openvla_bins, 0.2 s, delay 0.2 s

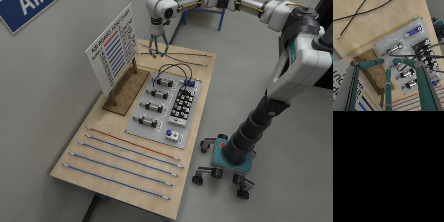R -50 -335 1122, 0 56 83, 24 80 -54, 30, tips 0 -21 200, 18 10 200, -18 11 200. Base. Camera 1841, -1 -56 -83

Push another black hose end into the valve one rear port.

144 109 138 128 157 172 27 128 130 128 126 127 128 130 126 128 128 128 128
